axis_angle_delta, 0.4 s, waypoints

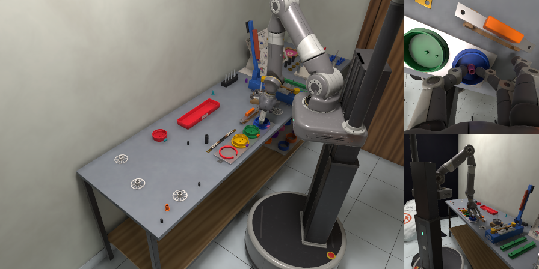R 284 -271 853, 10 -11 -99, -18 -98 9, 17, tips 0 -21 176, 30 95 176, 0 19 178, -30 98 175. Base. Camera 355 1282 1949, 14 -77 -62, -98 -18 0

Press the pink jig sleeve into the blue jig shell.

position: 0.0 0.0 0.3; gripper: 2.0; thumb: 0.0 -0.1 0.0; index: 0.0 2.7 -1.7; middle: 0.0 0.2 0.0; ring: 0.0 2.4 -1.6
base: 0.0 0.0 0.0
